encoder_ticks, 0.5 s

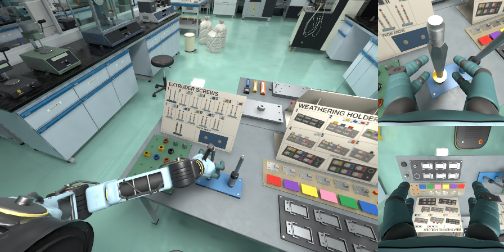R joints 17 112 2 107 -63 101 107, 359 -427 432, 0 0 -100, 0 100 0, 112, tips 19 -66 131, 19 66 131, -19 66 131, -19 -66 131. L joints 16 33 -53 120 2 -60 131, 472 40 139, 70 -32 -64, -42 -91 0, 45, tips 19 31 131, 19 -31 131, -19 -31 131, -19 31 131. Torso joints 774. Base. Head 19 46. Camera 129 25 687, 66 23 -72, 32 -95 0
2237,3327,2070,3270,1330,3197,3266,112,19,-66,131,19,66,131,-19,66,131,-19,-66,131,2228,2426,1448,3419,2076,1363,3533,45,19,31,131,19,-31,131,-19,-31,131,-19,31,131,774,0,0,2048,2262,2570

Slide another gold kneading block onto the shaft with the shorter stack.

2237,3327,2070,3270,1330,3197,3266,112,19,-66,131,19,66,131,-19,66,131,-19,-66,131,2229,2431,1451,3422,2082,1363,3531,45,19,30,131,19,-31,131,-19,-31,131,-19,31,131,774,0,0,2048,2262,2570
